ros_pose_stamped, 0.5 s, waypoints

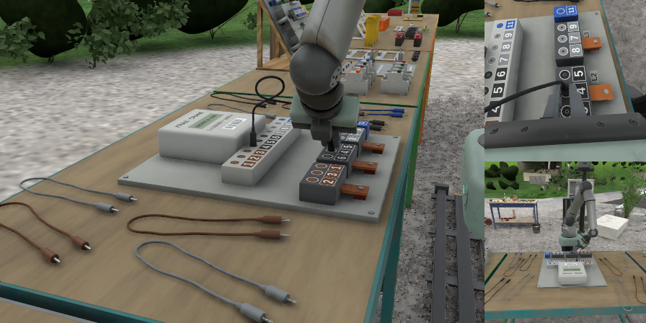R 372 9 871, 0 -70 -72, -100 0 0, 12. Base. Camera 205 916 1170, 33 -88 -35, -94 -35 -1
pose: {position: {x: 0.3720, y: 0.0094, z: 0.8708}, orientation: {x: 0.655, y: -0.654, z: 0.267, w: 0.267}}
gripper: {position: 0.0115}
base: {forward: 0.0000, left: 0.0000, turn_left: 0.000}

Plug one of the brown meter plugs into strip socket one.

pose: {position: {x: 0.3720, y: 0.0125, z: 0.8749}, orientation: {x: 0.654, y: -0.654, z: 0.269, w: 0.269}}
gripper: {position: 0.0215}
